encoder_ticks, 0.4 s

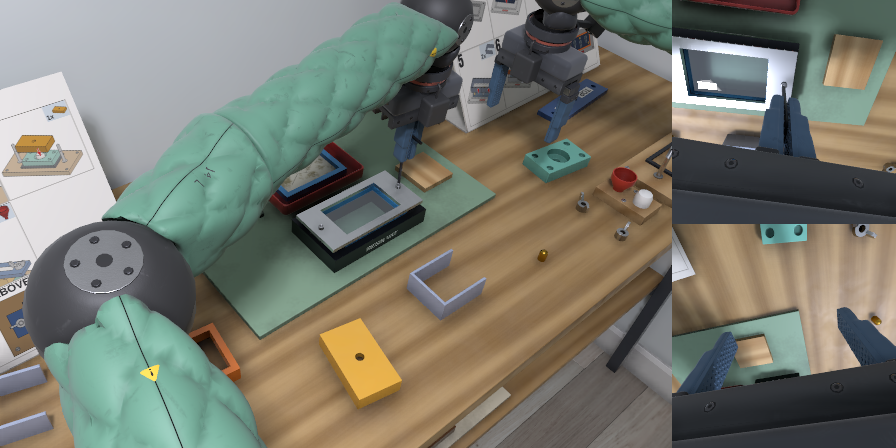R joints 109 70 -96 104 98 -99 -56, 718 -490 138, 0 0 -100, -100 -1 0, 100. L joints 101 -2 -89 74 -83 92 -109, 771 -299 121, 6 0 -100, -10 -99 0, 4. Torso joints 452. Base. Camera 302 246 667, 53 -48 -70, -63 -78 6
3284,2840,953,3235,3168,924,1412,100,3197,2023,1030,2892,1103,3092,805,4,452,0,0,2048

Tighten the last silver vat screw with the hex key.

3284,2840,953,3235,3168,924,1413,100,3223,2008,998,2870,1141,3101,1379,0,451,0,0,2048
